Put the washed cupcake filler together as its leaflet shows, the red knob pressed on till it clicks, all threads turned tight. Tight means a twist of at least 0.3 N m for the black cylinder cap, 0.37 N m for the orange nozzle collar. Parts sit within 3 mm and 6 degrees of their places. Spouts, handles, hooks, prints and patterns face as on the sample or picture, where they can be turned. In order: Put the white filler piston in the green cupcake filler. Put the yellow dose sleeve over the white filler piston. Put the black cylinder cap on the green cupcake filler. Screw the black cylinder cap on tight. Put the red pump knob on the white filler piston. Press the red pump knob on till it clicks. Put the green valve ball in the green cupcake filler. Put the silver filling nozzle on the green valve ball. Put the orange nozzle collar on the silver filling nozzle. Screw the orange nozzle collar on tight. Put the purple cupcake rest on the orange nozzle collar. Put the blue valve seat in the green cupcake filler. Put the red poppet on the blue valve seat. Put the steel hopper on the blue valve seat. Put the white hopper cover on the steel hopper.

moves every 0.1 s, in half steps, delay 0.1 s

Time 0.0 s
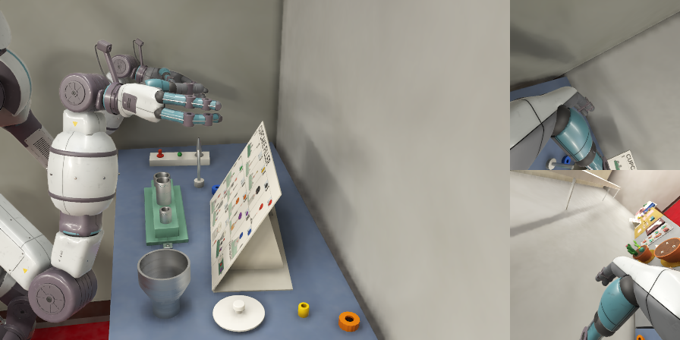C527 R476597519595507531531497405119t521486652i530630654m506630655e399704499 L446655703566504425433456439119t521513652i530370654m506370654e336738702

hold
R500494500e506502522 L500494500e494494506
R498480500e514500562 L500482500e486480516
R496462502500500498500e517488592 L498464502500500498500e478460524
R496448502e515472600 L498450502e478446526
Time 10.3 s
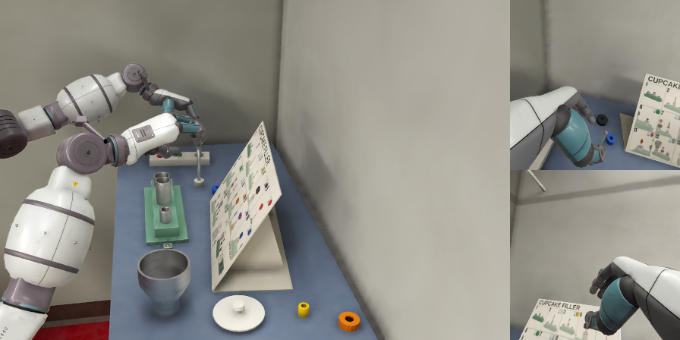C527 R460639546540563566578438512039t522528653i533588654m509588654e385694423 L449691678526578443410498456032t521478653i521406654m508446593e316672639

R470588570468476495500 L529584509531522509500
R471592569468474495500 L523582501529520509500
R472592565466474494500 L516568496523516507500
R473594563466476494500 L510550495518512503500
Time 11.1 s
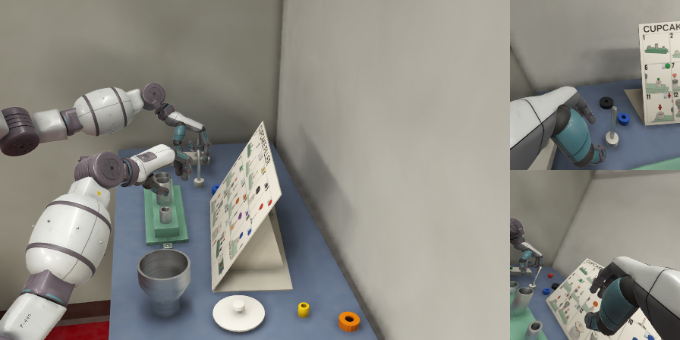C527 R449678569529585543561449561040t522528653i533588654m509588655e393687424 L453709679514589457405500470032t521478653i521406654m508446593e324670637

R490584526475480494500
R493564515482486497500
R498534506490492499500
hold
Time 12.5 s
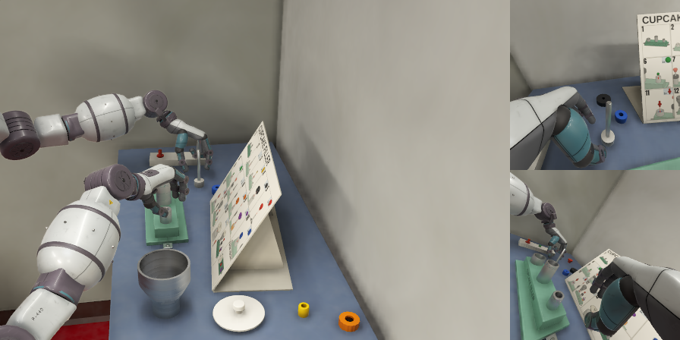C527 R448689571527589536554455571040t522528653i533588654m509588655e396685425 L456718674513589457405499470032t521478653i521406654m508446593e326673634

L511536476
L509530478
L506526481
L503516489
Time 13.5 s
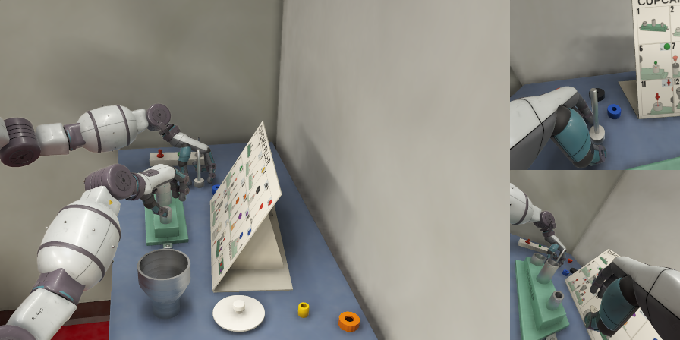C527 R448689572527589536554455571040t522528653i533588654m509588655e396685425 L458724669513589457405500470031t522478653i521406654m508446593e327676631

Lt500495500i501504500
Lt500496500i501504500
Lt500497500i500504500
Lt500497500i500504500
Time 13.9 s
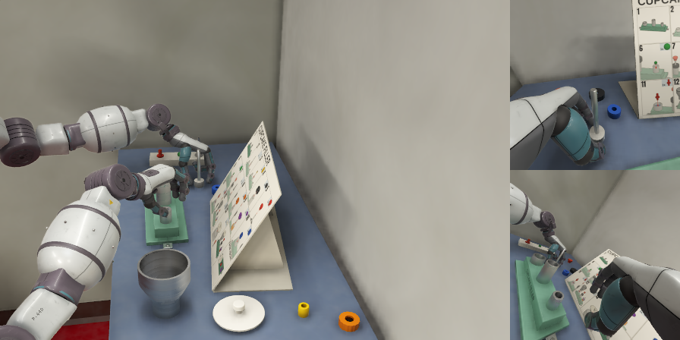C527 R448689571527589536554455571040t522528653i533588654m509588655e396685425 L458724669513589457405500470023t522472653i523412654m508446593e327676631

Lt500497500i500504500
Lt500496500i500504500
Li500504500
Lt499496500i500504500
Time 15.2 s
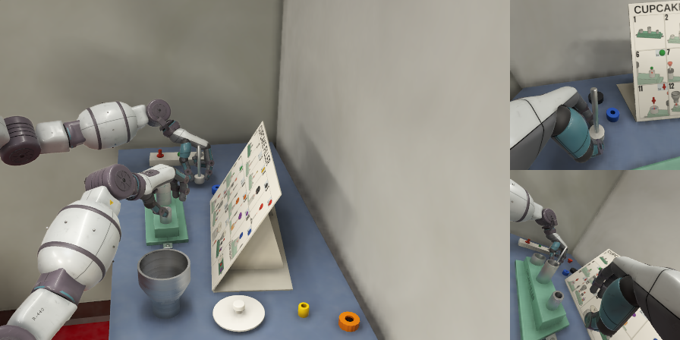C527 R448689572527589536554455571040t522528653i533588654m509588655e396685425 L457714668511589456403500475015t521467653i523418655m509446586e327673633

L478408454498522499500
L473418437498524499500m500500496
L470426428498524501500
L466438419499524502500
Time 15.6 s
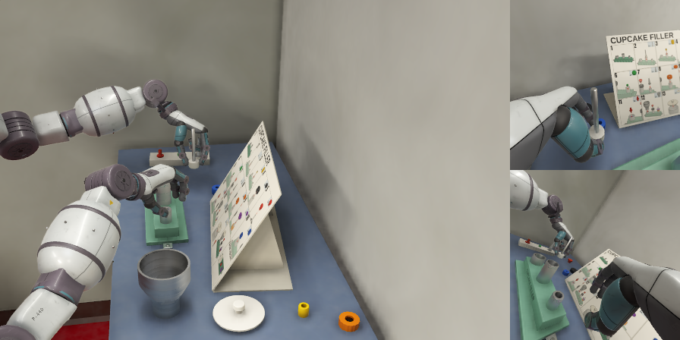C527 R448689572527589536554455571040t522528653i533588654m509588655e396685425 L452697656505589455401500490015t521467653i523418655m509446581e323672636

L462450411498524501500m500499498
L459460408498524501500
L457468406498524501500
L458480404498524501500
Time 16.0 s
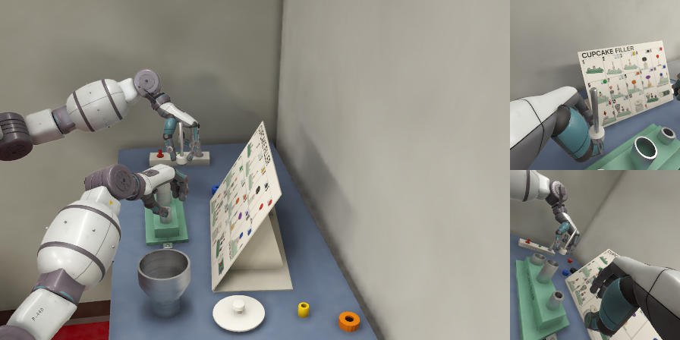C527 R448689571527589536554455571040t522528653i533588654m509588655e396685425 L445689641498589455400500504015t521467653i523418655m509445579e317675636

L460494404498524501500
L466508419498520501500
L476522442498516501500
L486522469498510501500
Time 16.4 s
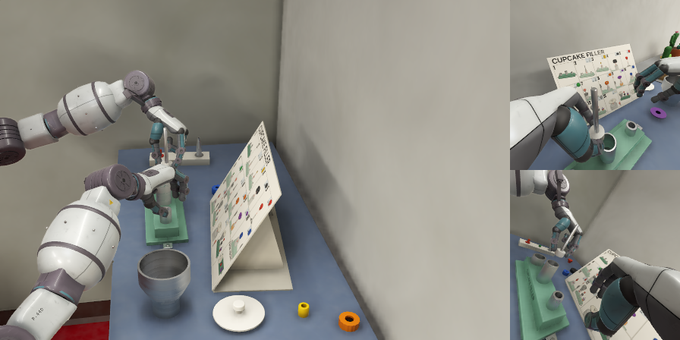C527 R448689571527589536554455571040t522528653i533588654m509588655e396685425 L437688624492589456402500518015t521467653i523418655m509445579e313679634

L495516488
L499504498498502499500
L500500500
hold
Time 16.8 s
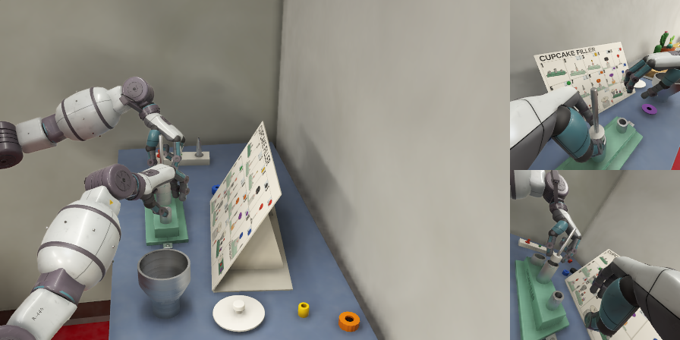C527 R448689572527589536554455571040t522528653i533588654m509588655e396685425 L436691621490589455402500521015t521467653i523418655m509445579e313680633

hold
L502508501498500501500
L501516502496500501500
L501518502
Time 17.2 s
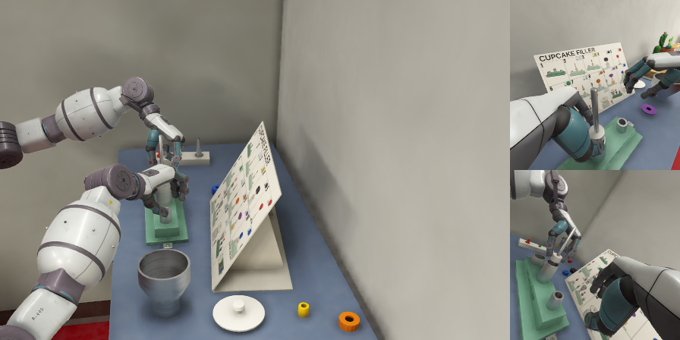C527 R448689571527589536554455571040t522528653i533588654m509588655e396685425 L436692621490588454402499521015t521467653i523418655m509445579e313680633

L502512501
L501510498
L501512498
L500508500
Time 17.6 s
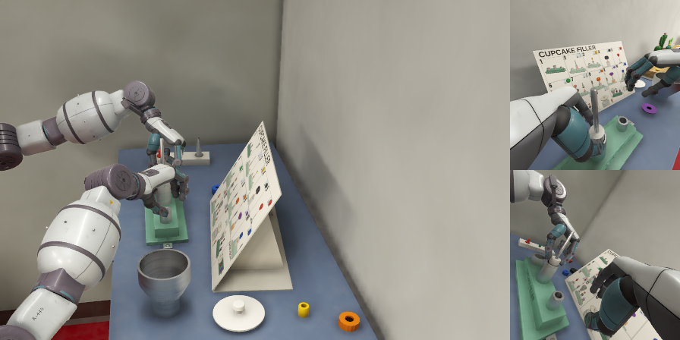C527 R448689572527589536554455571040t522528653i533588654m509588655e396685425 L436695621490588454402500521015t521467653i523418655m509445579e312681632

hold
hold
hold
hold
Lt501494499i501506499
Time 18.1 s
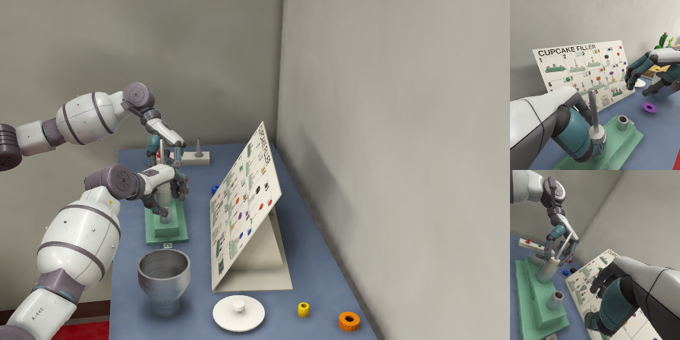C527 R448689572527589536554455571040t522528653i533588654m509588655e396685425 L436695621490588454402500521016t521467653i523418655m509445579e312681632

Lt501500500i500501500
Lt500501500i500499500
hold
Lt500501500i500499500
Li500499500
Lt500505500i499495500m500500501
Lt500509500i499491500m500501506
Lt500510500i499491500m500502509
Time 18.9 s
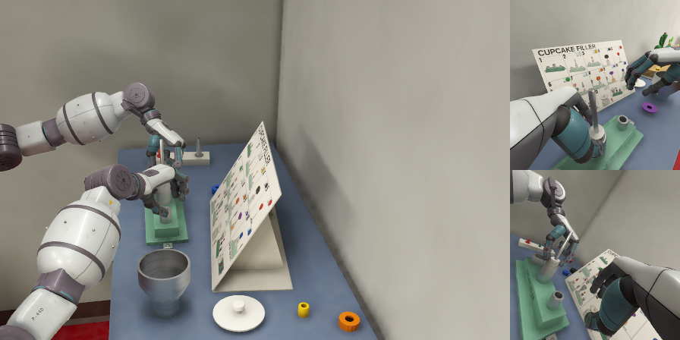C527 R448689571527589536554455571040t522528653i533588654m509588655e396685425 L436695621490588454402500521022t521471653i522413655m509445580e313681632

L500500500t500505500m500501509
Lm500500507
Lm500499505
L500488500
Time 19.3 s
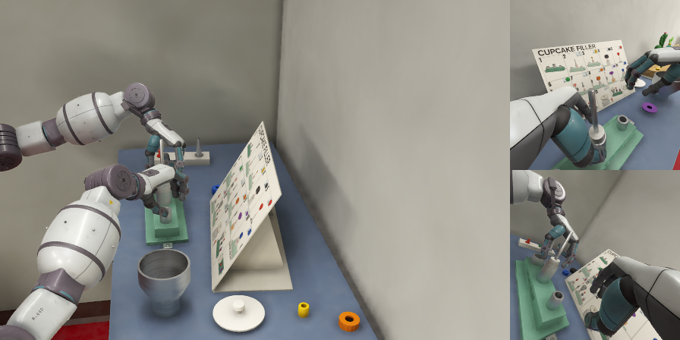C527 R448689572527589536554455571040t522528653i533588654m509588655e396685425 L436695621490588454402500521032t521478653i522406655m509446591e312681632

L500466500
L500438500502500499500
L499418498509500497500
L497412495520500496500
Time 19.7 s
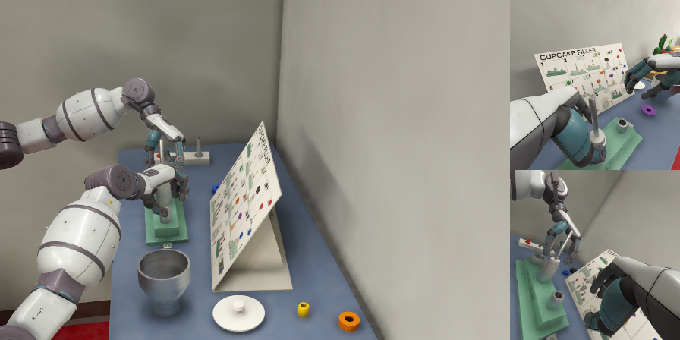C527 R448689572527589536554455571040t522528653i533588654m509588655e396685425 L437687621490589455402500521032t521478653i522406655m509446592e314678635

L497420495529500494500
L498430493533500493500
L498438493535500494500
L500440494533500493500
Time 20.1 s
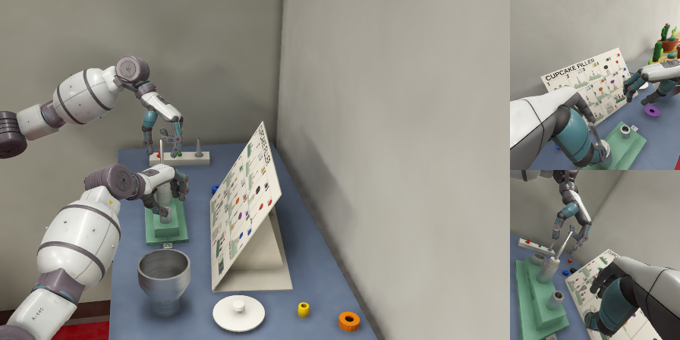C527 R448689571527589536554455571040t522528653i533588654m509588655e396685425 L436672621494596473402500521032t521478653i522406655m509446592e315671640

L500442494533502493500
L497450495529502494500
L499460496523500494500
L499476498513500498500
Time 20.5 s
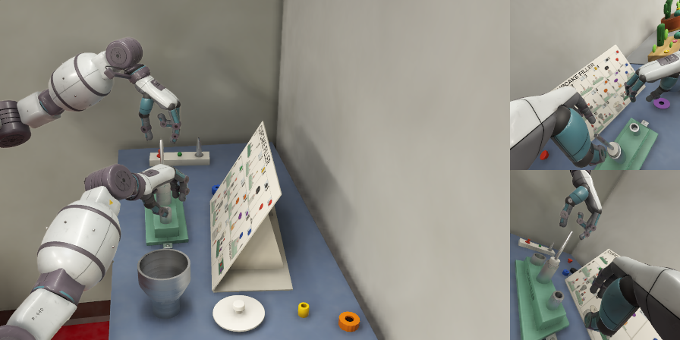C527 R448689571527589536554455571040t522528653i533588654m509588655e396685425 L436661621498600495402500522032t521478653i522406655m509446592e317665644

L500488500506500500500
hold
L500502500500500500500
hold
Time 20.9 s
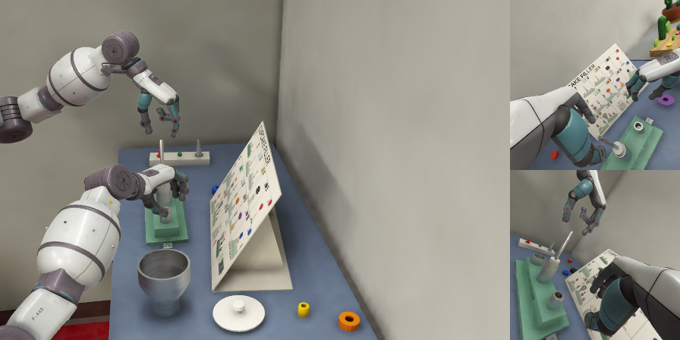C527 R448689572527589536554455571040t522528653i533588654m509588655e396685425 L436659621499600499402499522032t521478653i522406655m509446592e318664644

hold
L522500496
L542504494
L548510494
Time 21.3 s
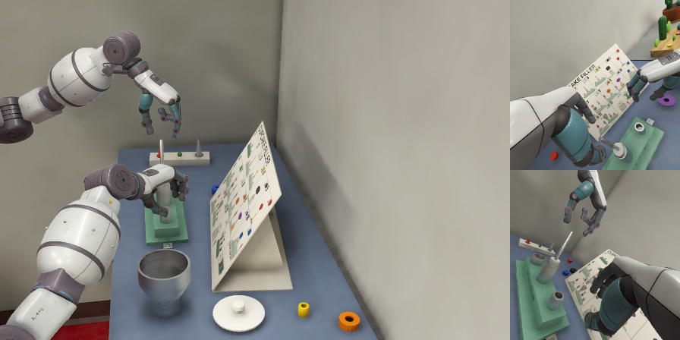C527 R448689572527589536554455571040t522528653i533588654m509588655e396685425 L441659620499600499402499522032t521478653i522406655m509446593e322664643

L537516495
L520518498
L505518497
L499522496
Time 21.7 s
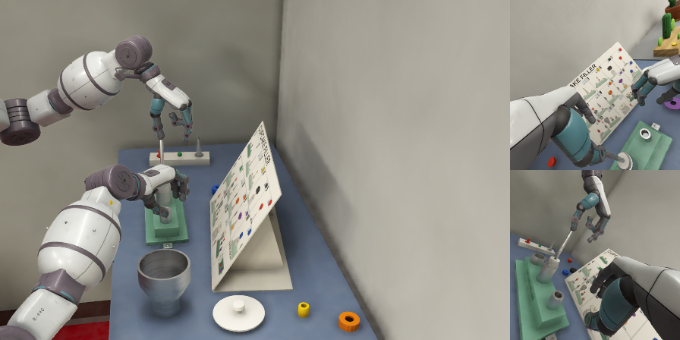C527 R448689571527589536554455571040t522528653i533588654m509588655e396685425 L445662619499600499402499522032t521478653i522406655m509446593e325664641

L500526492
L502532492
L501536496
L500538500
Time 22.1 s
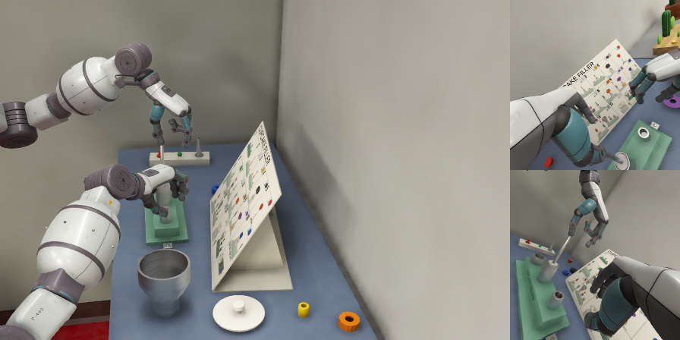C527 R448689571527589536554455571040t522528653i533588654m509588655e396685425 L445668618499600499402499522032t521478653i522406655m509446593e323667640

L499538502
L499538502
L500540500
L500540500
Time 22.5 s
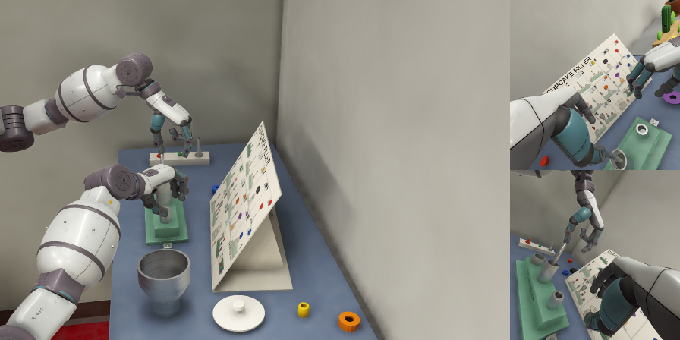C527 R448689571527589536554455571040t522528653i533588654m509588655e396685425 L445676618499600499402499522032t521478653i522406655m509446593e321670639

L500538500
L500538500
L500534500
L500526500
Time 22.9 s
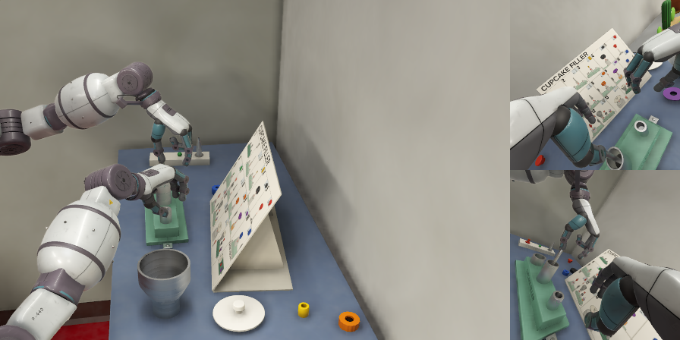C527 R448689571528589536554454571040t522528653i533588654m509588655e396685425 L445680618499600500402499522032t521478653i522406655m509446593e319671638

hold
hold
Lt501500501
hold
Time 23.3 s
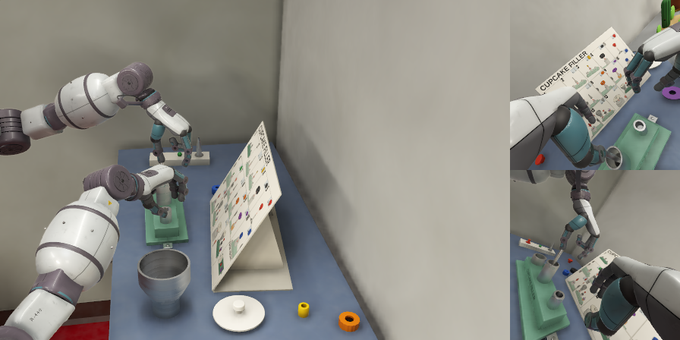C527 R448689571527589536554455571040t522528653i533588654m509588655e396685425 L445680618497600500402498521032t521478653i522406655m509446593e320671638

R514496494499502502500 L500514506500500494500
R533492474498502506500 L497498510499502489500t501500501
R553488449500504508500e519466458 L487490523499502481500
R567484424500508513500e519456437 L470490543501504469500t500501501
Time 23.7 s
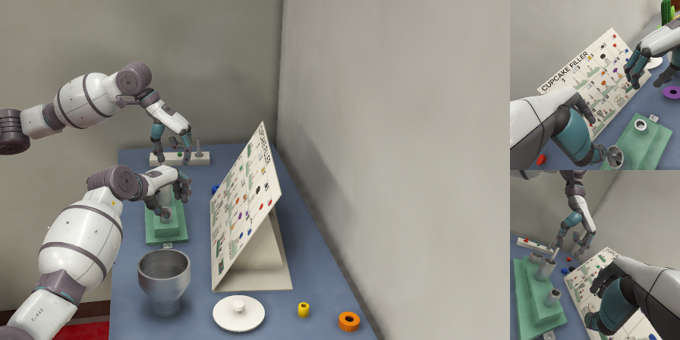C527 R453688566525590535556457570040t522528653i533588654m509588655e398682421 L444679620502600500403502522031t523477653i522406655m509446593e316672639

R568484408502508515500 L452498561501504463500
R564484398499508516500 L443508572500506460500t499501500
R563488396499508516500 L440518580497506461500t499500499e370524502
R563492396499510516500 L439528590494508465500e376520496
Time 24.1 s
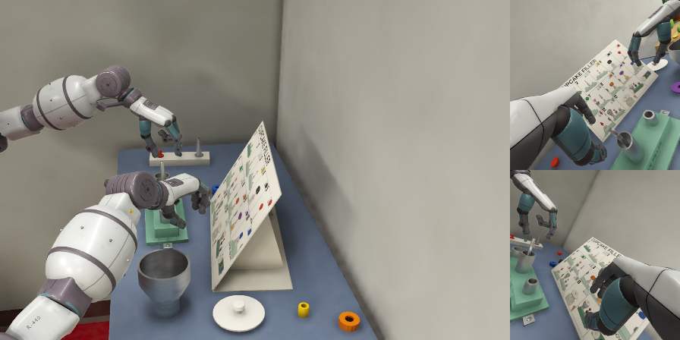C527 R467685544516592534566464566040t522528653i533588654m509588655e400673406 L434680635530595499408529526032t522478653i522406655m509446593e293676642

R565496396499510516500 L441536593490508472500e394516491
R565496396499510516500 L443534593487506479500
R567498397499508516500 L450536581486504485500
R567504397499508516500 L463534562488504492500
